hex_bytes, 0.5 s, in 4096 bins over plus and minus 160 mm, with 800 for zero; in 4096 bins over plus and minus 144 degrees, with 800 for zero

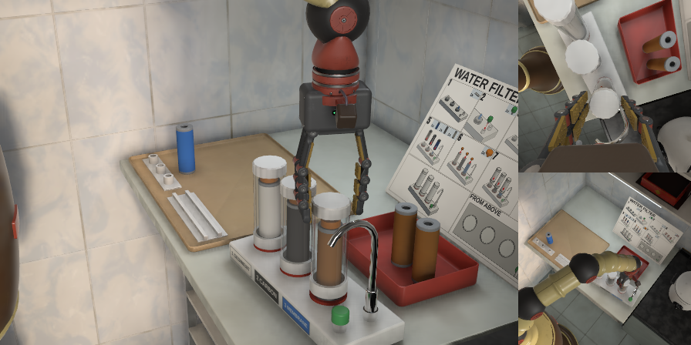R 99 473 906, 0 100 0, 99 0 12, 66. Base. Camera 1471, -1 42 91, 100 1 0

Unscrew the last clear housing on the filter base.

7FF8058068007FEB537FE800800800
